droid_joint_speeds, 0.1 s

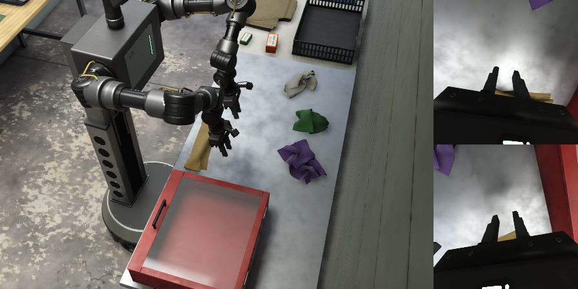R joints 104 10 -124 108 -57 -11 9, 520 -102 133, 26 1 -97, -5 -100 -2, 30. L joints 106 8 -127 115 -56 -13 19, 491 107 133, 26 1 -97, 12 -99 2, 30. Torso joints 839. Base. Camera 928 -1167 1545, -25 59 -77, 93 36 -3

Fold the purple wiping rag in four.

[-0.02, 0.00, -0.01, -0.05, 0.02, 0.02, -0.05, 0.73, -0.01, 0.00, 0.00, -0.05, 0.01, 0.02, -0.05, 0.73, 0.000, 0.021, 0.000, 0.00]
